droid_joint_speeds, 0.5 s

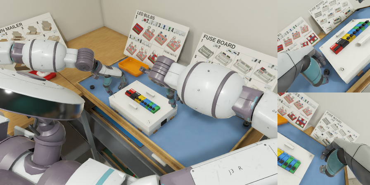R joints 152 55 -104 132 69 -88 95, 644 -182 161, 0 0 -100, 95 -32 0, 22, tips 21 37 153, 34 79 154, 9 79 155. L joints 147 59 -116 120 72 -46 40, 708 177 54, 1 0 -100, -86 51 0, 39, tips 22 -28 153, 34 -88 155, 9 -87 154. Torso joints 276. Camera -44 -398 824, 66 38 -65, 46 -89 -6

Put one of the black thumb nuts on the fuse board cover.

[0.00, 0.00, 0.00, 0.00, 0.00, 0.00, 0.00, 0.81, 0.000, 0.000, 0.000, 0.000, 0.000, 0.000, 0.000, 0.000, 0.000, -0.08, -0.01, 0.00, 0.00, -0.10, 0.04, 0.05, 0.83, 0.000, -0.021, -0.001, 0.000, 0.023, 0.000, 0.000, 0.020, -0.001, 0.000]
